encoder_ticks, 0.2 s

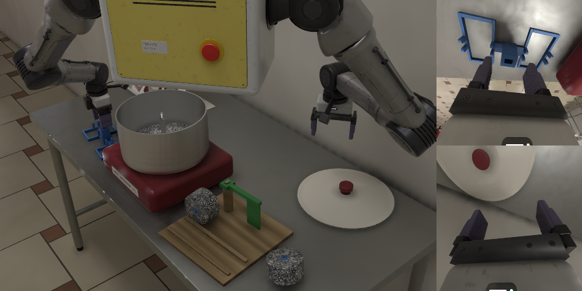R joints 7 39 -35 109 36 -91 39, 370 -270 184, 0 0 -100, 0 100 0, 94. L joints 18 46 -36 64 55 -65 -41, 438 501 93, 0 0 -100, -70 -71 0, 60. Torso joints 535. Base. Camera -942 -331 987, 80 25 -55, 27 -96 -4
2132,2496,1653,3290,2459,1016,2487,94,2257,2571,1636,2772,2668,1313,1577,60,535,0,0,2048

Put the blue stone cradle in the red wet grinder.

2132,2496,1653,3290,2459,1016,2487,94,2258,2568,1635,2765,2668,1316,1574,60,535,0,0,2048
